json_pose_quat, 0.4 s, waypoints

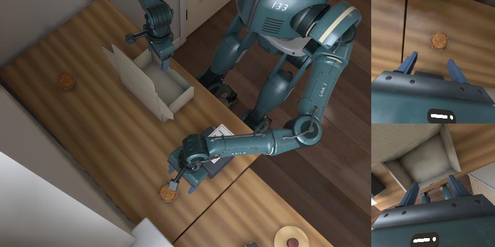R 422 -144 158, 7 -3 -100, -23 -97 1, 75. L 637 189 99, 24 0 -97, 0 -100 0, 75. Base. Camera 808 377 1239, -25 -25 -93, -72 70 0
{"right": {"position": [0.422, -0.144, 0.158], "rotation": [0.012, 0.993, -0.115, 0.037], "gripper": 0.075}, "left": {"position": [0.637, 0.189, 0.099], "rotation": [0.001, -0.993, -0.001, -0.122], "gripper": 0.075}, "base": [0.000, 0.000, 0.000]}

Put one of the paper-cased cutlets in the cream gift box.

{"right": {"position": [0.429, -0.248, 0.146], "rotation": [0.019, 0.983, -0.175, 0.056]}, "left": {"position": [0.666, 0.175, 0.067], "rotation": [0.001, -0.992, -0.004, -0.127]}}
